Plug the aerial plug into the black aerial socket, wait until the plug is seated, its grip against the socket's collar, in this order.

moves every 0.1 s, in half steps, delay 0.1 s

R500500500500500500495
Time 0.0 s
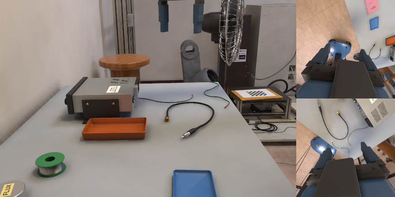C519 R524523451500600500420500560094e599488464 L576491335500600500420500560094e646450370

R501502492
R503508480500502500483
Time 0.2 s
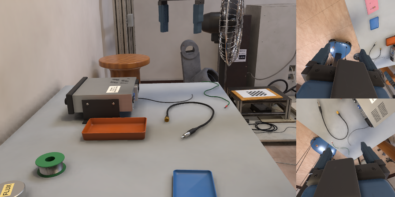C519 R524524450500600500420500560093e599488464 L576491335500600500420500560094e646450370

R505518462498504501500
R507528441498504501483
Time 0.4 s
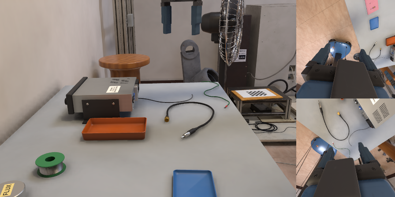C519 R524526446500600500421500561077e600488463 L576491335500600500420500560094e646450370

R508536423498506501500
R507540411497508502483
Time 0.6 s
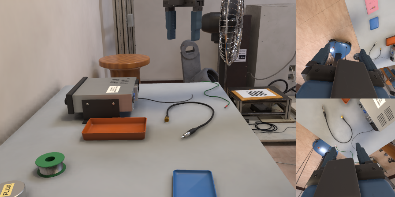C519 R525530438499600499422500563062e600488461 L576491335500600500420500560094e646450370

R508542405497508502500
R509544403497508502494
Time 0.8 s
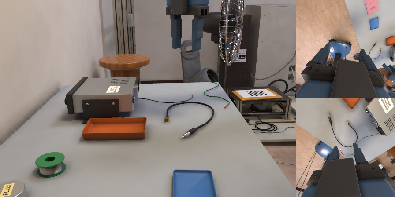C519 R526533430499600499424500564046e600488459 L576491335500600500420500560094e646450370

R507540411497508502500
R507536421497506502500
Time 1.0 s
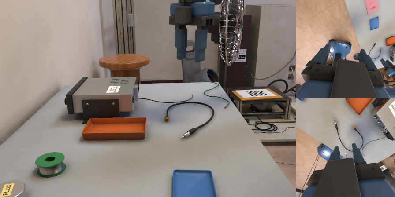C519 R527539417498600498426500567042e599487455 L576491335500600500420500560094e646450370

R506528436497504502500
R504518458497504502500
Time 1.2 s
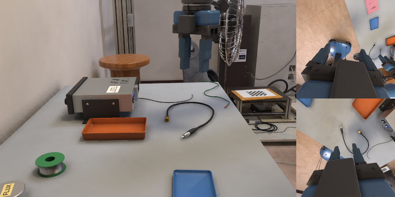C519 R528542411497600497427500568042e599486453 L576491335500600500420500560094e646450370

R502510479
R500502493 L501498502
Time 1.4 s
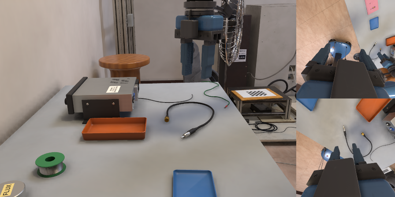C519 R528544407497600497428500569042e598486451 L576491334500600500420500560094e646450370

hold
hold
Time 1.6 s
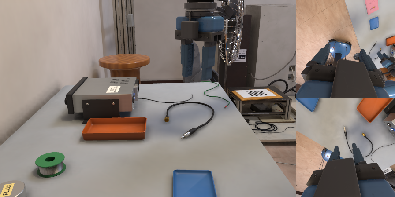C519 R528544406496600496428500569042e598485451 L576491335500600500420500560094e646450370

hold
hold
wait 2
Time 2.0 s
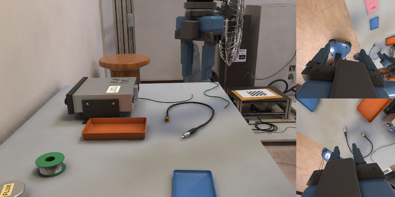C519 R528544407496600496428500569042e598485451 L576491335500600500420500560094e646450370

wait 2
R500504500 L500504500
R500514500e500516500 L500514500e500516500
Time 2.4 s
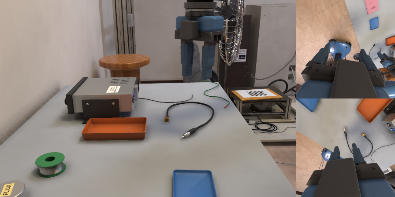C519 R528544407496600496428500569042e598485451 L576491335500600500420500560094e646450370

R502530499e500534500 L500530500e500534500
R503544500e500544500 L500544500e500544500
